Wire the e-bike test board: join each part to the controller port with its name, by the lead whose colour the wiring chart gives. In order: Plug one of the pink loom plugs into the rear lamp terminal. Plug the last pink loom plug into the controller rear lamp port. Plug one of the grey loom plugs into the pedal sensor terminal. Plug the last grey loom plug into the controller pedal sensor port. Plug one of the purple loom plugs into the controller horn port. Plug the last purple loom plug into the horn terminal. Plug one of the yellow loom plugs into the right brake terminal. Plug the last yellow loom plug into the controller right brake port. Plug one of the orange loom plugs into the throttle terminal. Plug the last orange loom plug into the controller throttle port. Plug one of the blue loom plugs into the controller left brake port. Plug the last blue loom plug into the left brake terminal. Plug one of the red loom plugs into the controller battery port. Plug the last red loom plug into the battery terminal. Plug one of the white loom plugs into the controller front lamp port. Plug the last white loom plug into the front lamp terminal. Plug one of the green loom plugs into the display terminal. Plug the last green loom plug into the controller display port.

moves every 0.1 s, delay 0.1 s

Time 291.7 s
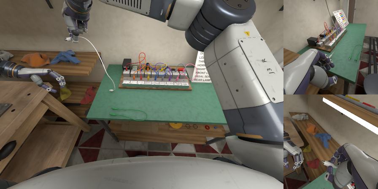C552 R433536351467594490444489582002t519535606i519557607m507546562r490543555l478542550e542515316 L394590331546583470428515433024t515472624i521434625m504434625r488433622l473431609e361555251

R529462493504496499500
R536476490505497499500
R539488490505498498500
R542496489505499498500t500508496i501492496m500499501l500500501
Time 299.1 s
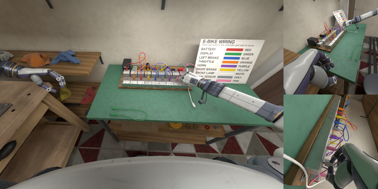C552 R577616381510543590402487517000t516535606i519556608m507545563r490543556l477542551e636573267 L394590331546583470428515433024t515472624i521434625m504434625r488433622l473431609e361555251

R499509498
R499509498
R500509498t506520488i504481487
R500510499
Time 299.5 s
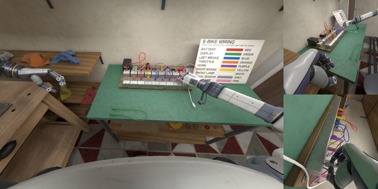C552 R577617380510543590402487517000t515535606i519556608m507545563r490543556l477542551e636574266 L394590331546583470428515433024t515472624i521434625m504434625r488433622l473431609e362555252

hold
R500510500
R501509500
R501508499
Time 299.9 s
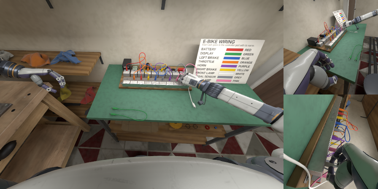C552 R577618380510543590402487517000t515535606i519556608m507545563r490543556l477542551e635574266 L394590331546583470428515432024t515472624i521434625m504434625r488433622l473431609e361555251

R501509499
R501510499
R501511500
hold
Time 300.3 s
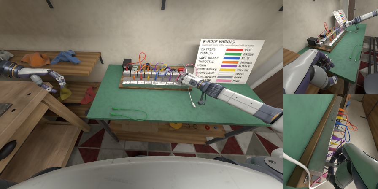C552 R577618380510543590402487517000t515535606i519556608m507545563r490543556l477542551e635575266 L394590331546583470428515433024t515472624i521434625m504434625r488433622l473431609e362555252

Rt505519488
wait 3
R501507500
R501505500
R501503500
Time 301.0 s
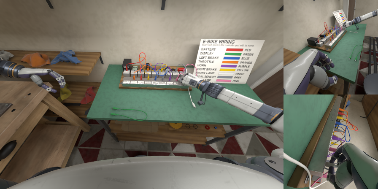C552 R577618380510543590402487517000t514536606i519556608m507545563r490543556l477542551e635574266 L394590331546583470428515433024t515472624i521434625m504434625r488433622l473431609e362555251

R501500500
R501498499
R501496499
hold
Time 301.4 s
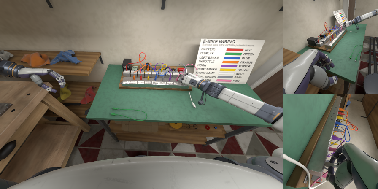C552 R577617380510544589402487518000t515535606i519556608m507545563r490543556l477542551e636573266 L394590331546583469428515432024t515472624i521434625m504434625r488433622l473431609e361555251

hold
hold
R500499499
hold
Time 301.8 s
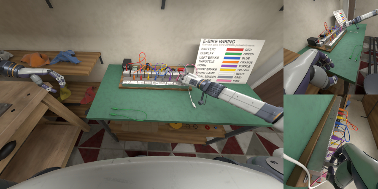C552 R577617380510544589402487518000t516535606i519556608m507545563r490543556l477542551e636573265 L394590331546583469428515432024t515472624i521434625m504434625r488433622l473431609e361555251

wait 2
Rt502512493i502488493
Rt500502499i500497499
Rt500498500i500501500
Rt500496501i500504499
Rt500493500i499509499m500500502r500499501l500499501
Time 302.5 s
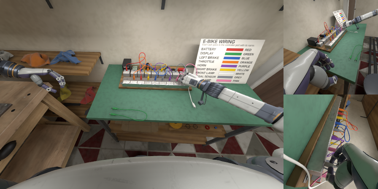C552 R577617380510544589402487518003t516533607i519558609m507545563r490543556l477542551e636573266 L394590331546583470428515432024t515472624i521434625m504434625r488433622l473431609e361555251

Rt501492500i499510499m500499506r500500503l501498504
Rt501496500i499506500r500499504l501499503
Rt501500500m500500506r500498507l501499505
R499499497i500499500m500500506l500500503
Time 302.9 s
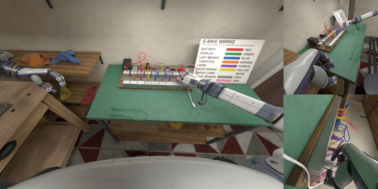C552 R577617380510544589402487518015t517526607i518567608m507544568r490542559l478541554e636573266 L394590331546583470428515432024t515472624i521434625m504434625r488433622l473431609e361555251

R498494488r500500503
R498485477498501500500r500500502l500500502
R497471470494502501500
R496464466489504501500
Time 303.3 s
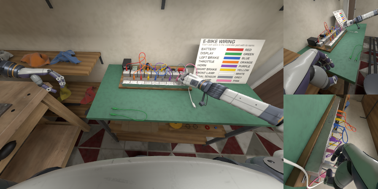C552 R577613374511545589403487519013t517527607i518566608m507544574r490541564l478540558e638568261 L394590331546583469428515432024t515472624i521434625m504434625r488433622l473431609e361555251

R497468465484507502500r500499501l501499501
R497478463479508503500
R497488466475508505500
R496496470473507506500
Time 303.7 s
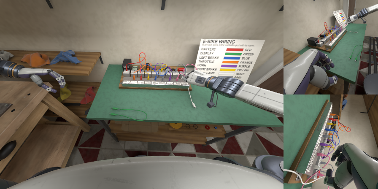C552 R576603360517564575405490530013t517527607i518566608m507544574r490540566l479539559e641555255 L394590331546583470428515432024t515472624i521434625m504434625r488433622l473431609e361555251

R496502476472506507500
R496505480472504507500
R496507483471501508500
R496508485471499509500
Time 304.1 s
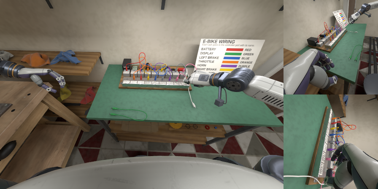C552 R575604350515587546408495539013t517527607i518566608m507544574r490540566l479539559e641555257 L394590331546583469428515432024t515472624i521434625m504434625r488433622l473431609e361555251

R496509486472496509500
R496510488473493509500
R496510488473491508500
R496511488474489507500
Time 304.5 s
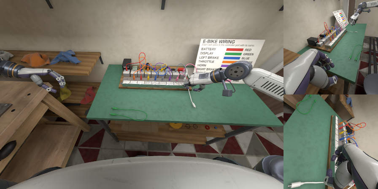C552 R573608343502599512406498534013t517527607i518566608m507544574r490540566l479539559e639558264 L394590331546583469428515433024t515472624i521434625m504434625r488433622l473431609e361555251

R496511488474487506500
R496510488475486505500
R496509488477486504500
R496508489479486503500
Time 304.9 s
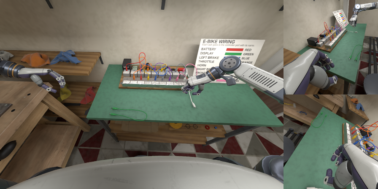C552 R571612337496597478402500518013t517527607i518566608m507544574r490540566l479539559e634564276 L394590331546583469428515433024t515472624i521434625m504434625r488433622l473431609e361555251

R497505490483489502500
R497502492488492501500
R499501495493495500500
hold
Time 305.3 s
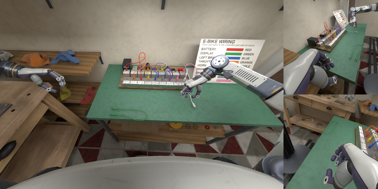C552 R570614332498591458400499504013t517527607i518566608m507544574r490540566l479539559e630567282 L394590331546583469428515433024t515472624i521434625m504434625r488433622l473431609e361555251

hold
hold
B500497502
B499486510
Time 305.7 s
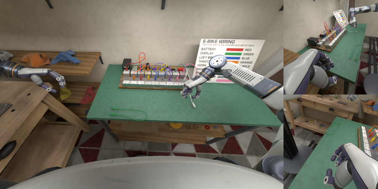C552 R570614332499590456400500503013t517527607i518566608m507544574r490540566l479539559e630567283 L394590331546583470428515433024t515472624i521434625m504434625r488433622l473431609e362555251

R500500500 B497470521
B495456531
B493448536
B492445538
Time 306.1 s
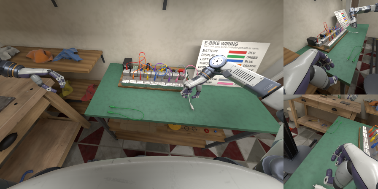C552 R570614332499590456400500503013t517527607i518566608m507544574r490540566l479539559e629567283 L394590331546583470428515432024t515472624i521434625m504434625r488433622l473431609e361555251

B492450535
B492460529
B494476518
hold
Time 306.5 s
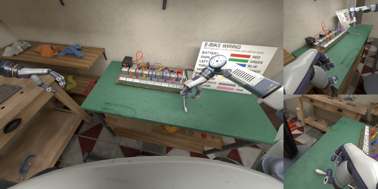C552 R569614332498590456400499503013t517527607i518566608m507544574r490540566l479539559e628567283 L394589331546584470428515432024t515472624i521434625m504434625r488433622l473431609e360555251

hold
hold
hold
hold
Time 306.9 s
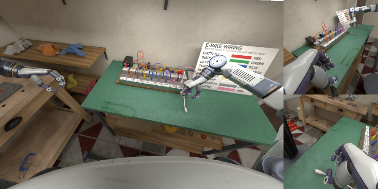C552 R570614332499590456400500503013t517527607i518566608m507544574r490540566l479539559e630567282 L394590331546583469428515432024t515472624i521434625m504434625r488433622l473431609e362555251

hold
hold
hold
hold
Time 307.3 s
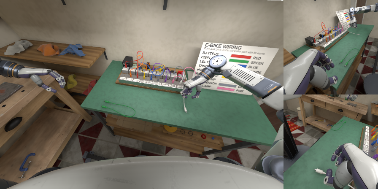C552 R570614332498590456400500503013t517527607i518566608m507544574r490540566l479539559e630567283 L394590331546583469428515433024t515472624i521434625m504434625r488433622l473431609e361555251

hold
hold
R500504496
R500509491
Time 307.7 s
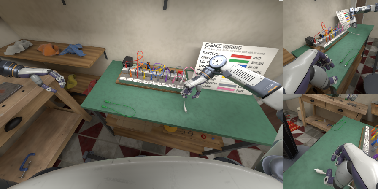C552 R570614332498590456400500503013t517527607i518566608m507544574r490540566l479539559e630567282 L394590331546583470428515432024t515472624i521434625m504434625r488433622l473431609e361555251

R500515486
R501519484
R501523487
R501527490
